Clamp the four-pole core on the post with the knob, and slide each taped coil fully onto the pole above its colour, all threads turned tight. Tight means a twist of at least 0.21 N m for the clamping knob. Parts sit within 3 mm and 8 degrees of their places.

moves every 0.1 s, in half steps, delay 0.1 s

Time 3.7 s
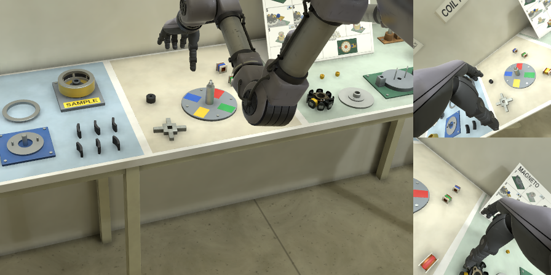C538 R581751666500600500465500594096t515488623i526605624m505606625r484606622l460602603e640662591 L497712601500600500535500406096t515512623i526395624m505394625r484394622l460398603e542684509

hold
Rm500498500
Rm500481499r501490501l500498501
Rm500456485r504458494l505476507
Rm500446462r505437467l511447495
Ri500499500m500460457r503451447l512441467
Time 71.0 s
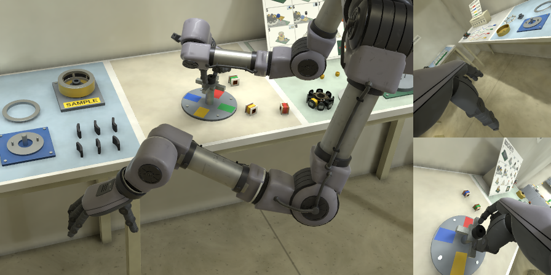C538 R517758648500600500562500578025t515519625i523573626m505544574r489540566l473538559e578711602 L461737471500600500599500487096t515512623i526395624m505394625r484394622l460398603e563709467

R501502503500426500500
R502502501500406500500
R502500501500400500500
R501498503502410501500
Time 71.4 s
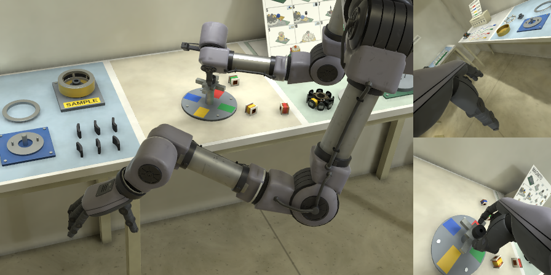C538 R517758648501600499510501599024t515520625i523573626m505544574r489540566l473538559e591713600 L461737471500600500599500487096t515512623i526395624m505394625r484394622l460398603e563709467

R499498502501430503500
R499498502499462502500
R500500500
hold
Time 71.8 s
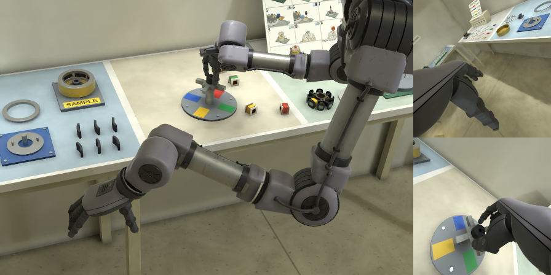C538 R517758648501600500469500595024t515520625i523573626m505544574r489540566l473538559e604713602 L461737471500600500599500487096t515512623i526395624m505394625r484394622l460398603e563709467

hold
hold
Rt500503500i500498500
R500500500501500503500t500507500i500494500
Rt500509500i499491500
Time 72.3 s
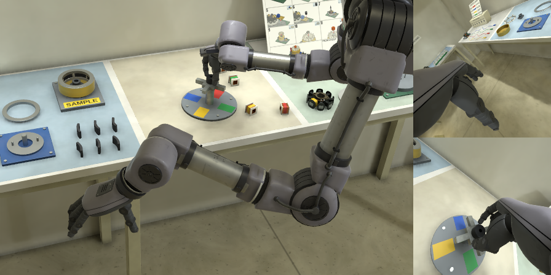C538 R517758648500600500469500595022t515521625i523572626m505544574r489540566l473538559e604713603 L461737471500600500599500487096t515512623i526395624m505394625r484394622l460398603e563709467

Rt500511500i499490500
R499500502t500500499i500495500
R499502502t501516495i499486495m500500499r500500499l500500499
Rt503531488i498473488m500500497r500500497l500500497
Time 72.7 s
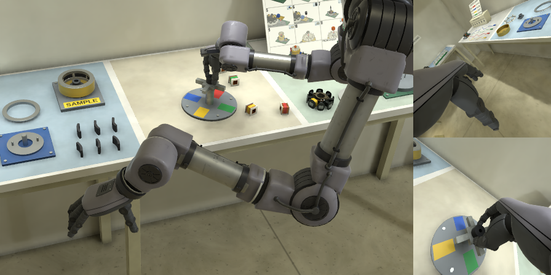C538 R517758648499600500469500595015t515525625i522566626m505544574r489540566l473538559e605713602 L461737471500600500599500487096t515512623i526395624m505394625r484394622l460398603e563709467

Rt505542481i497465480
Ri497464480m500500497r500500497l500500498
Rt507542481i497463480m500500497r500500497l500500498
R502500501501502498500t507542480m500500497l500500498
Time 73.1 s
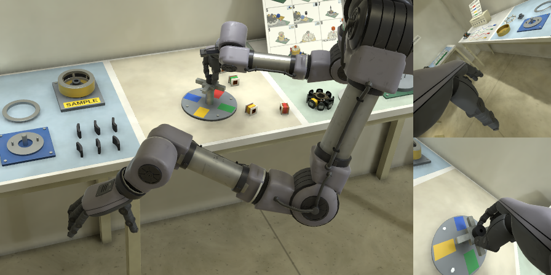C538 R517759648499600500470500595012t513527624i522564625m505544570r489540562l473538556e604713602 L461737470500600500599500487096t515512623i526395624m505394625r484394622l460398603e563709467

R502500501501514498500m500500497r500500497l500500498
R504500502500528500500t507540481i497464480m500500497l500501498
R504500502500542500500t508539482i497465481m500500497r500501497l500501498
R504500502501550498500t510538483i497466482m500500497l500501498
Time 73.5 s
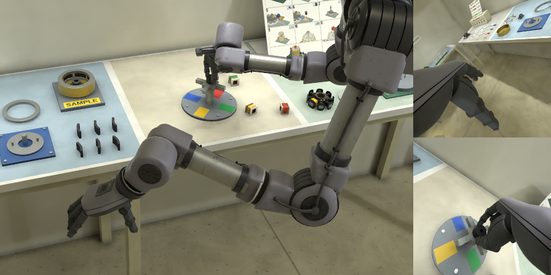C538 R517759648499600500483500599011t511528624i522564625m505544566r489540559l473538554e602713601 L460737470500600500599500487096t515512623i526395624m505394625r484394622l460398603e563709467

R504500502501556498500t511537484i497467483r500501498l500501498
R504500500500558500500t513536485i497468484m500501498r500501499
R504498500498560499500t515535485r500501499l500501499
R504498500499558497500t517534486i498470485r500501499
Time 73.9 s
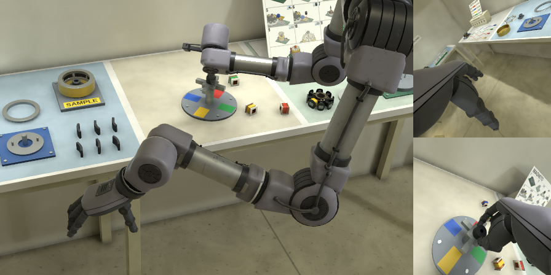C538 R517759648498600501522500598010t506529623i522563625m505545563r488542557l472540551e592713599 L461737471500600500599500487096t515512623i526395624m505394625r484394622l460398603e563709467

R501498498499544497500r500501499
R498498499500530500500t518533487i498471486
R498498499500524500500t519532487
R493498501500522500500i498472486
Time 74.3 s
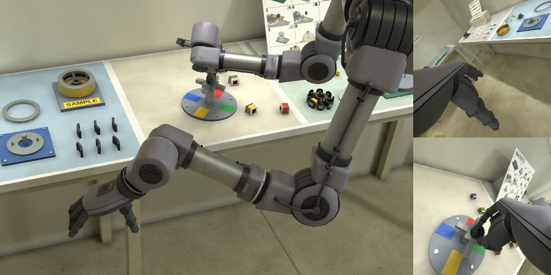C538 R519759648500600500548500587009t508530623i522563625m505545563r488543556l472540551e584712600 L461737471500600500599500487096t515512623i526395624m505394625r484394622l460398603e563709467

R490498502499520502500t517530488
R490498502499518502500i498472487
R488498502499514502500
hold
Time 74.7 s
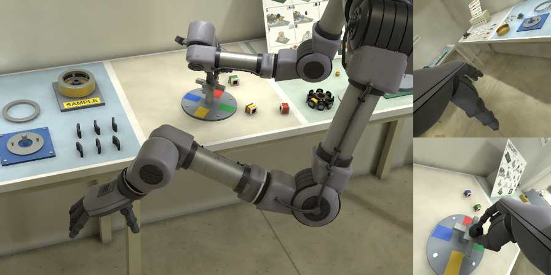C538 R519759647501600500559500581007t510531623i522562625m505545563r488543556l472540551e581712601 L461737470500600500599500487096t515512623i526395624m505394625r484394622l460398603e563709467

R486496507501502503500
hold
R495498502500500500500t517528488i498473487
hold
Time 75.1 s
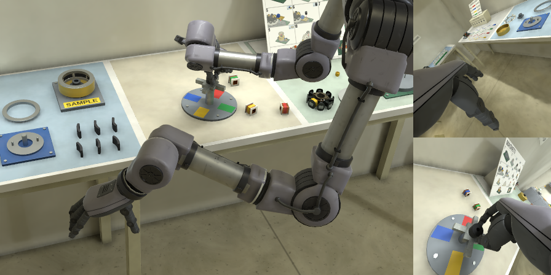C538 R519759647501600500560500580007t510531623i522562625m505545563r488543556l472540551e581711601 L461737470500600500599500487096t515512623i526395624m505394625r484394622l460398603e563709467

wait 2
Rt512524491i498477490
R486498507t506510498i499490497
R481498509503500503500t500499500i500501500
R481498509
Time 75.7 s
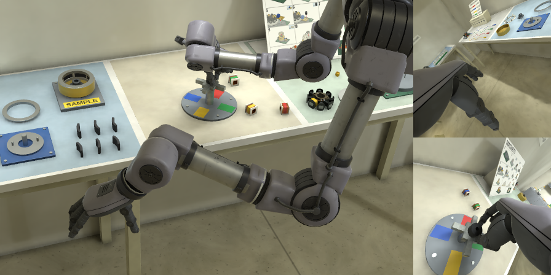C538 R520759647502600499560499580008t511531624i522562625m505545563r488543556l472540551e581711601 L461737470500600500599500487096t515512623i526395624m505394625r484394622l460398603e563709467

Rt503500500
Rt503501499i500499499
Rt504501499i500499499
R497498501499500502500t504497500i500504500m500499502r500499502l500499502
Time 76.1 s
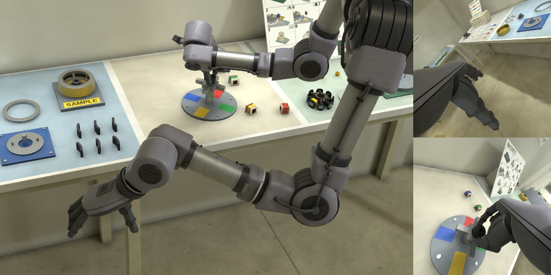C538 R518759648500600500560499580015t510526624i522566625m505545563r488543556l472540551e580711601 L461737470500600500599500487096t515512623i526395624m505394625r484394622l460398603e563709467

Rt505493500i501509500m500499506r500499505l500499504
Rt504492500i501509500r500499505l500499504
R500500500t501496500i500504500m500500506r500499506l500499505
Ri500499501m500500506r500499505l500499504
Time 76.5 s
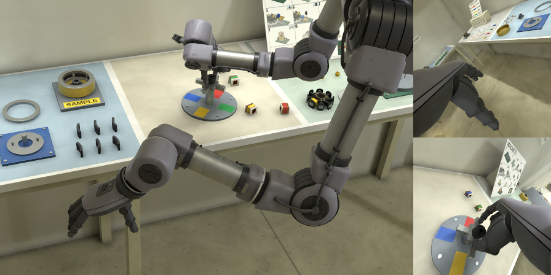C538 R517758648500600500560500580026t516519624i523575625m505544568r488541561l473539555e580711601 L461737471500600500599500487096t515512623i526395624m505394625r484394622l460398603e563709467

Rt499501501r500499504l500499503
Rl500499502
hold
Rr500500501
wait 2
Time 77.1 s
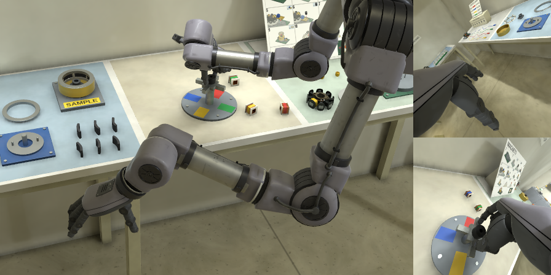C538 R517758648500600500560500580024t515519625i523573626m505544574r489540566l473537559e580711601 L461737471500600500599500487096t515512623i526395624m505394625r484394622l460398603e563709467

hold
R500500500500492500500
R500500500500480500500
R502500501500458500500
R502500501500436500500
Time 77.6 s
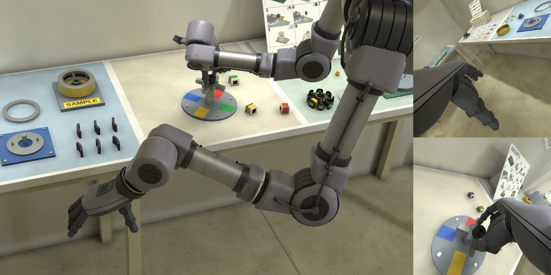C538 R517758648500600500552500586024t515519625i523573626m505544574r489540566l473537559e581712601 L461737471500600500599500487096t515512623i526395624m505394625r484394622l460398603e563709467

R502500501500416500500
R501500503502402501500
R500500504502398501500
R499500502500394500500
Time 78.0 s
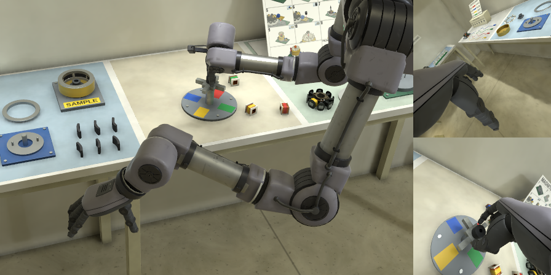C538 R517758648500600500491500600024t515519625i523573626m505544574r489540566l473537559e596713600 L461737470500600500599500487096t515512623i526395624m505394625r484394622l460398603e563709467

R499500502499396502500
R499500502499394502500
R499498502499404502500
R497498501499420502500
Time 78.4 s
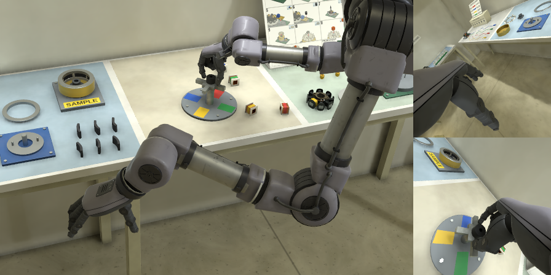C538 R517759648501600501425500566024t515519625i523573626m505544574r489540566l473537559e613710611 L461737471500600500599500487096t515512623i526395624m505394625r484394622l460398603e563709467

R497498501499452502500
R500500500499480502500
hold
R500500500
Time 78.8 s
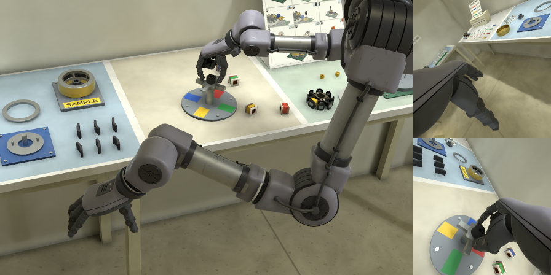C538 R517758648500600501409499541024t515519625i523573626m505544574r489540566l473537559e619706622 L461737471500600500599500487096t515512623i526395624m505394625r484394622l460398603e563709467

hold
hold
Rt500502500i500497500
Rt500505500i499494500
Rt500508500i499491500
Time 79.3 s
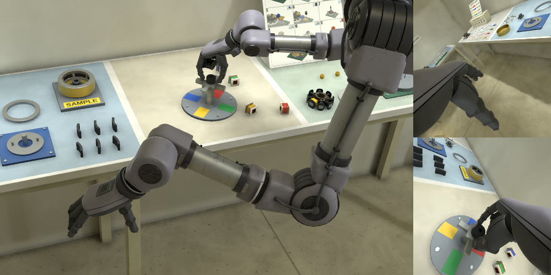C538 R517758649500600500409499542022t515520625i523571626m505544574r489540566l473537559e619706622 L461737471500600500599500487096t515512623i526395624m505394625r484394622l460398603e563709467

Rt500510500
Rt500505500i500498500
Rt501512496i499486495m500500499r500500499l500500499
Rt503527490i498472488m500500497r500500497l500500498
Rt505538483i497462479l500500497
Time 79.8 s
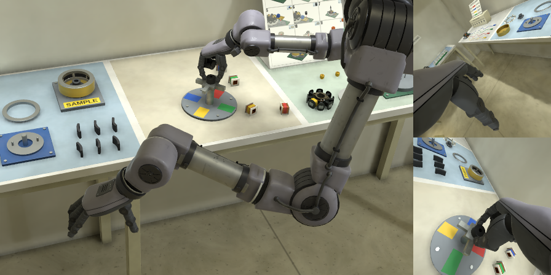C538 R517758648500600500409499542014t514526625i522565626m505544573r489540566l473537559e619706622 L461737471500600500599500487096t515512623i526395624m505394625r484394622l460398603e563709467

R500500500t506539482i497461478m500500497r500500497
Rt507540482i497461478m500500497r500500497l500500498
Rm500500497l500500498
Rt507539482m500500497r500500497l500500498
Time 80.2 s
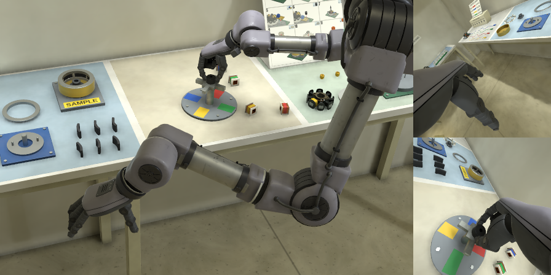C538 R517758648499600500409499542012t513528624i522564625m505544569r489540561l473537556e619706622 L461737470500600500599500487096t515512623i526395624m505394625r484394622l460398603e563709467

Rt507538483i497462480m500500497l500500498
Rt507536484i497463481m500500497r500501497l500501498
hold
Rt507535485i497465482m500501497r500501498l500501498
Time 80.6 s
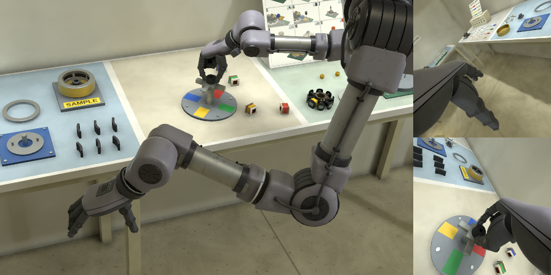C538 R517758648500600500409499542012t513528624i522564626m505544565r488541558l473538553e619706622 L461737470500600500599500487096t515512623i526395624m505394625r484394622l460398603e563709467

Rt507534486r500501498
R499500502500506500500t507533486i497466483l500501499
R500500500500514500500r500501499l500501499
R500500500500518500500l500501499
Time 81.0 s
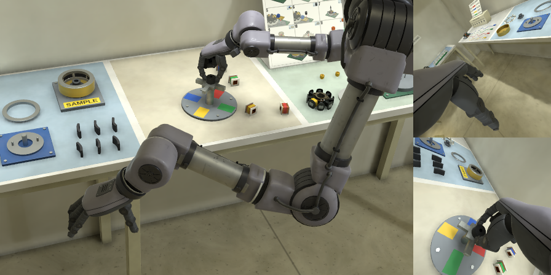C538 R517758648499600500410499545012t513527624i522564626m505545563r488542556l473539552e619706621 L461737470500600500599500487096t515512623i526395624m505394625r484394622l460398603e563709467

R499500502500518500500
R499500502500512500500t508528490i498471487l500501500
Rt509527490i498473488l500501500
Rt509528490i498472488
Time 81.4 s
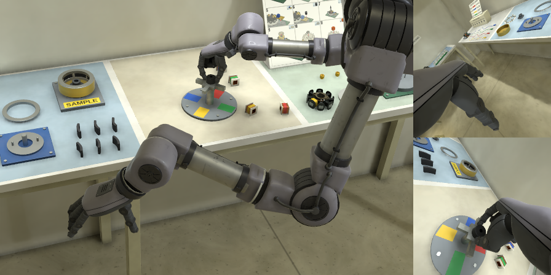C538 R517758648499600500416499554012t512527624i522564625m505545563r488543556l472540551e618708618 L461737470500600500599500487096t515512623i526395624m505394625r484394622l460398603e563709467

Rt509529489i498470487
Rt509535486i497466483
R500500500500506500500t509534486
R500500500500514500500i497467483
R500500500500516500500t509533487i497467484
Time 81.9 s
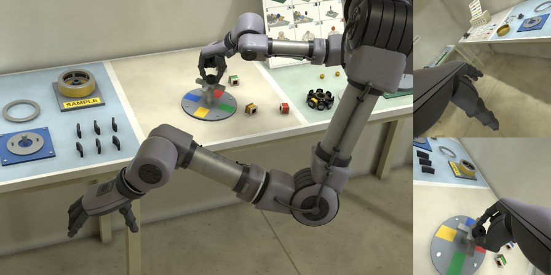C538 R517758648499600500417499556012t512527624i522564626m505545563r488543556l472541551e618708617 L461737471500600500599500487096t515512623i526395624m505394625r484394622l460398603e563709467

R500500500500516500500
R500500500500512500500t511532487i497468484
hold
Rt513531488i498469485
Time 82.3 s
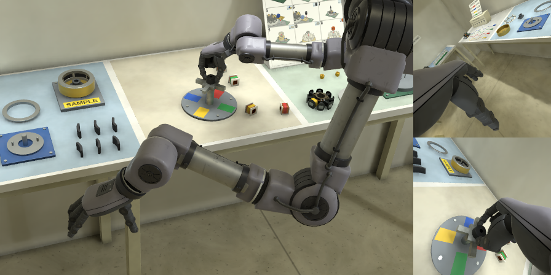C538 R517758648499600500423499563012t510528624i522563626m505545563r488543556l472541551e616709614 L461737470500600500599500487096t515512623i526395624m505394625r484394622l460398603e563709467

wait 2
R502500501501506498500t514531488
R502500501501514498500
R502500501500518500500
R500500500500518500500
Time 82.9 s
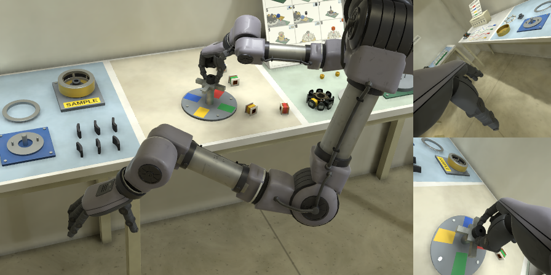C538 R517758648500600501426499567012t511528624i522563626m505545563r488543556l472541551e615710613 L461737471500600500599500487096t515512623i526395624m505394625r484394622l460398603e563709467

R500500500500512500500
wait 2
Rt509519495i498481493
Rt502503499i500497499
Rt500499500i500501500
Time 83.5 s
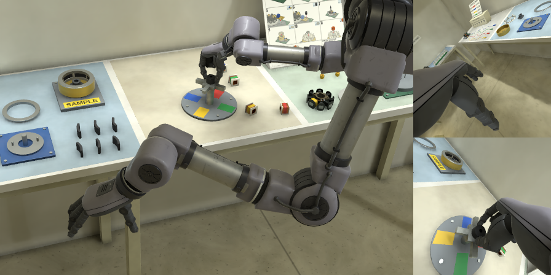C538 R517758648499600501430499571012t510527624i522564626m505545563r488543556l472541551e614710611 L461737471500600500599500487096t515512623i526395624m505394625r484394622l460398603e563709467

hold
Rt501500500
R500500500498502499500t501500500i500500499
Rt501496500i500503500
Rt503493500i501508500m500499505r500498504l500498503
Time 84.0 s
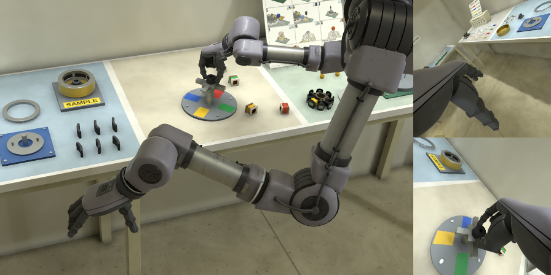C538 R517758648500600500431500572016t510525624i522566626m505545563r488543556l472541551e614710611 L461737471500600500599500487096t515512623i526395624m505394625r484394622l460398603e563709467

Rt504494500m500498507r500499505l500499504
Rt503498500i500504500m500498507r500500506l500499504
Rm500500506r500499506l500499505
Rt501501500i500499500m500501504
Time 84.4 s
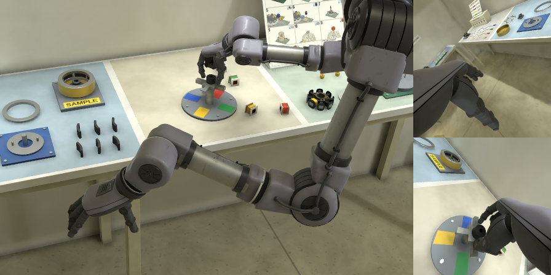C538 R517758648500600500431500573024t514519624i523573626m505543569r488542561l473539554e614710611 L461737471500600500599500487096t515512623i526395624m505394625r484394622l460398603e563709467

Rm500501503r500499503l500499503
Rl500499502
R500494500r500500501
R500480500t501504500i500495499
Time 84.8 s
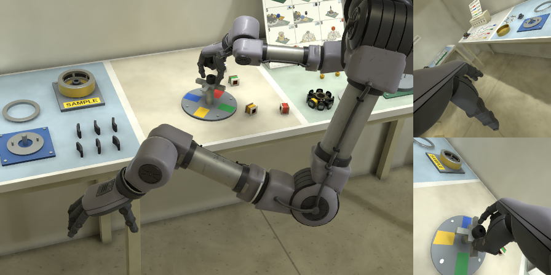C538 R517758648500600500431500573023t515520624i523573626m505544574r489540566l473538559e614710611 L461737471500600500599500487096t515512623i526395624m505394625r484394622l460398603e563709467

R504470500t501500501i500499500
R516468498500502500500t501501500i500498500
R536474498500508500500i500502500
R561488495500516500500t499500500i500501500
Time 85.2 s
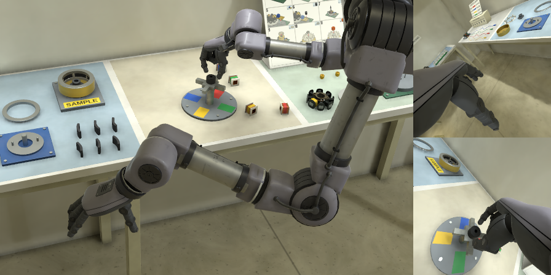C538 R519752648499600500432500573021t516521624i523570625m505544574r489540566l473537559e615710612 L461737471500600500599500487096t515512623i526395624m505394625r484394622l460398603e563709467

R579500492500522500500t499500500
R592512489501526498500
R592518489501526498500
R591522491500526500500
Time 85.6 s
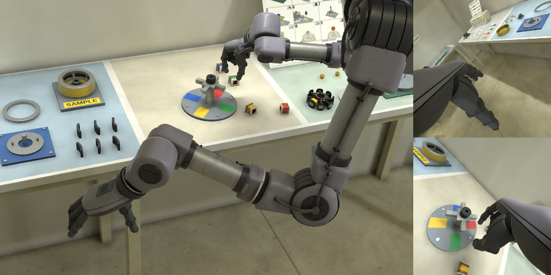C538 R536753646500600500445500583021t515521624i523571625m505544574r489540566l473537559e628706610 L461737471500600500599500487096t515512623i526395624m505394625r484394622l460398603e563709467

R590524492500526500500
R591528491498528499500
R589530490498528499500
R589534490500528500500
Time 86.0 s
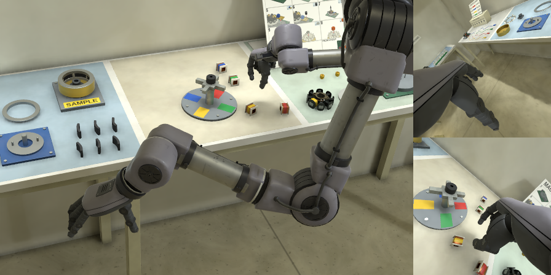C538 R555758645500600500462500593021t515521624i523571625m505544574r489540566l473537559e643700606 L461737471500600500599500487096t515512623i526395624m505394625r484394622l460398603e563709467

R584536492501526498500
R577540493498522499500
R563538494500516500500
R541532496500508500500
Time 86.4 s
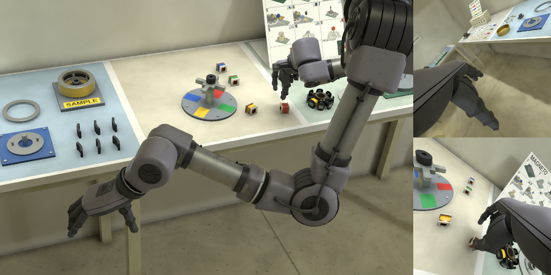C538 R572766643500600499479501598021t515521624i523571625m505544574r489540566l473537559e653693601 L461737471500600500599500487096t515512623i526395624m505394625r484394622l460398603e563709467

R519526497
R506514500
hold
hold
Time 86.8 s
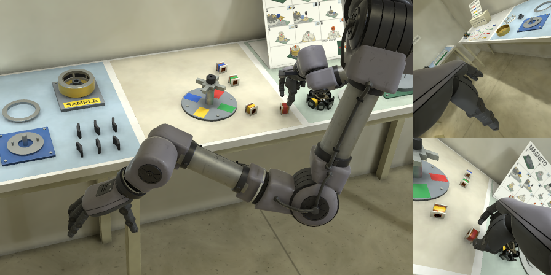C538 R576770643500600499481500598021t515521624i523571625m505544574r489540566l473537559e655691600 L461737471500600500599500487096t515512623i526395624m505394625r484394622l460398603e563709467

R500500500
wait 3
R500502500500516500500
R500506500501530498500
R499514497501532498500
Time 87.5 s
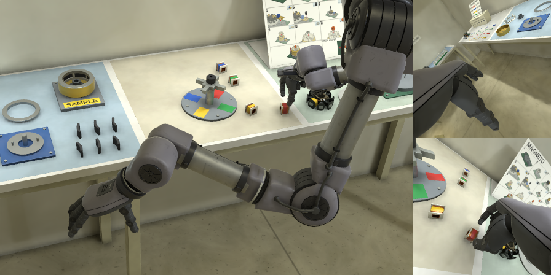C538 R577771643500600499489501599021t515521624i523571625m505544574r489540566l473537559e654691600 L461737471500600500599500487096t515512623i526395624m505394625r484394622l460398603e563709467

R498522499500526500500t500501500i500499500
R500528500500518500500t501504500i500496500
R500530500500510500500t500501500i500499500
R498526499t500503500i500497500
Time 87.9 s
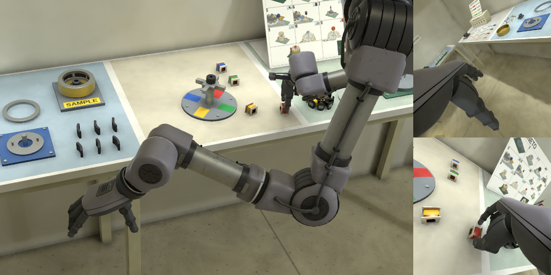C538 R576775643500600500505500600018t515524624i522569625m505544574r489540566l473537559e649696597 L461737471500600500599500487096t515512623i526395624m505394625r484394622l460398603e563709467

R500518500t500504500i500496500
R500510500
Rt500504500i500495500
Rt500504500i500495500
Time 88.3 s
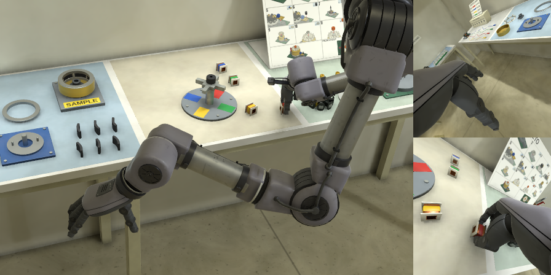C538 R576779643500600500506500600013t515527624i522565625m505544574r489540566l473537559e647697597 L461737471500600500599500487096t515512623i526395624m505394625r484394622l460398603e563709467

R499498502t500501500i500498500
R497486501t502516495i499485494m500500499r500500499l500500499
R491474505500496500500t504529489i498473487m500500497r500500497l500500497
R471466516500484500500t504531487i498471485
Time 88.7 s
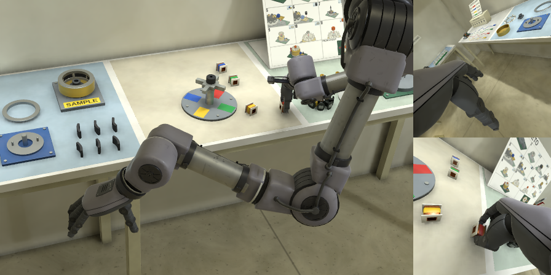C538 R576777643500600500506500600009t514529624i522563625m505544573r489540565l473537559e647697597 L461737471500600500599500487096t515512623i526395624m505394625r484394622l460398603e563709467

R446462529500468500500t505531488i498471486m500500497r500500497l500500497
R422464541500454500500t507530488m500500497r500500497l500500498
R409470546500444500500t508528489i498472487m500500497l500500498
R401474549500440500500t508526490i498475489m500500497r500500497l500500498
